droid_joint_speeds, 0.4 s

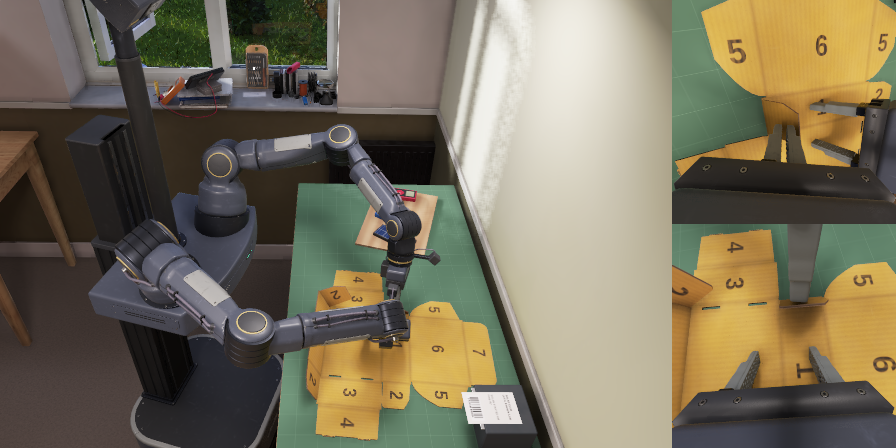R joints 26 87 64 59 -61 70 -74, 599 -60 18, -9 50 -86, 98 19 0, 70. L joints 12 75 49 64 -61 63 40, 610 22 60, 5 -27 -96, -2 -96 27, 6. Torso joints 564. Base. Camera 688 -942 1078, -19 76 -62, 96 27 2

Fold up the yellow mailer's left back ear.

[0.00, 0.00, 0.00, 0.00, 0.00, 0.00, 0.00, 0.36, 0.01, 0.25, 0.07, -0.10, -0.11, -0.16, -1.13, 0.93, 0.000, 0.000, 0.000, 0.000]
